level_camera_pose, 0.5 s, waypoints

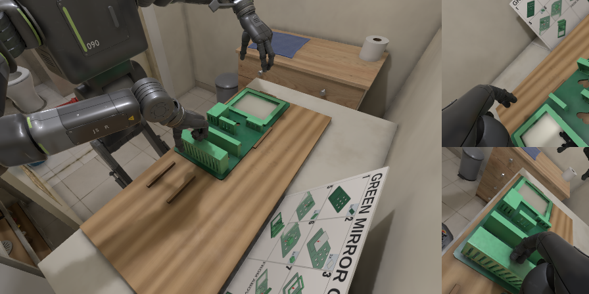R -117 470 447, -7 99 -10, 62 12 78, 52, tips 15 12 124, 23 78 126, 6 81 125, -10 40 66, -21 39 59. L 91 362 705, 0 100 0, -65 0 76, 95, tips 15 8 124, 24 -102 125, 6 -102 125, -10 -41 66, -22 -39 60. Base. Camera 1440, -4 74 67, 100 6 0
R471618362493599490562512578052t500500500i500500500m500500500r500500500l500500500 L523590426500600500435500576095t500500500i500500500m500500500r500500500l500500500 B500500500

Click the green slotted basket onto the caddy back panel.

R459604350490599492580512558056t500499500i500505500m500501500r500499499l500500499 L518588431500600500434500575095t500501500r500500499l500500498
